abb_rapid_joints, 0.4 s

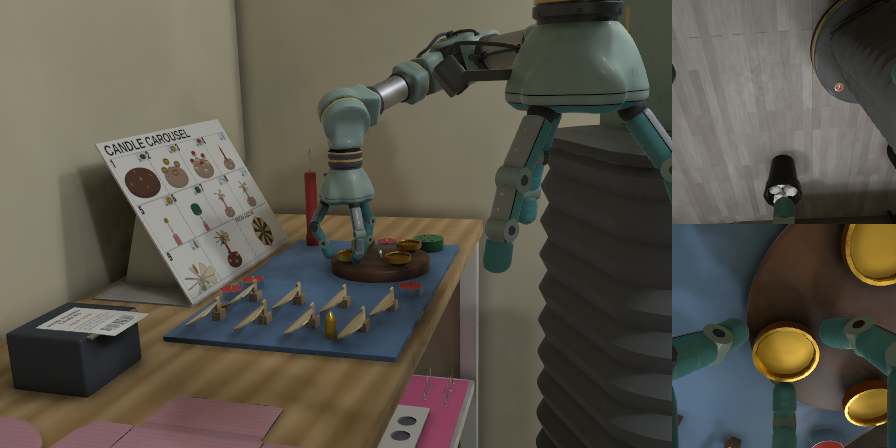R joints 74 75 -93 107 -125 88 27, 400 -444 51, 0 0 -100, -94 34 0, 54, tips 0 -35 146, 30 18 146, -30 18 146. L joints 92 64 -72 132 -123 131 -67, 348 289 255, 0 0 -100, 0 -100 0, 142, tips 0 82 147, 71 -41 147, -71 -41 147. Torso joints 428. Base. Camera 590 781 389, -13 -96 -23, -99 15 -4
T_ROB_R: MoveAbsJ [74.3,75.4,-92.5,106.8,-125.1,88.1,27.0], vmax, fine, tool0;
T_ROB_R: g_MoveTo 53.6;
T_ROB_R: Set_thumb [0.0,-34.8,146.2];
T_ROB_R: Set_index [30.1,17.9,146.4];
T_ROB_R: Set_middle [-29.7,17.7,146.1];
T_ROB_L: MoveAbsJ [91.7,63.9,-71.8,132.3,-123.4,130.8,-67.2], vmax, fine, tool0;
T_ROB_L: g_MoveTo 142.1;
T_ROB_L: Set_thumb [0.0,82.0,146.6];
T_ROB_L: Set_index [71.1,-41.1,146.5];
T_ROB_L: Set_middle [-71.1,-41.1,146.5];
Set_torso [428.3];
Set_base [0.0,0.0,0.0];

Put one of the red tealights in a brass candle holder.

T_ROB_R: MoveAbsJ [77.5,76.4,-91.0,117.0,-127.5,95.2,32.8], vmax, fine, tool0;
T_ROB_R: Set_thumb [0.0,-35.1,146.8];
T_ROB_R: Set_index [30.1,18.1,146.4];
T_ROB_R: Set_middle [-29.6,17.3,146.1];
T_ROB_L: MoveAbsJ [91.7,64.0,-71.7,132.4,-123.4,130.8,-67.2], vmax, fine, tool0;
